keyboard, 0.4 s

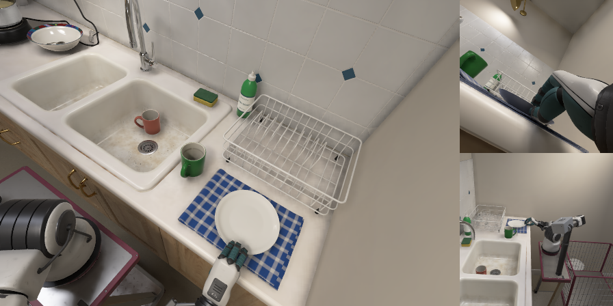R 98 617 189, 44 39 81, 19 -92 35, 0, tips 16 34 123, 21 46 124, 5 46 125, -13 47 122. Camera 823, 11 76 64, 99 -14 0

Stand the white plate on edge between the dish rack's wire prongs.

> r2 i1 l1 thumb 0 0 -1
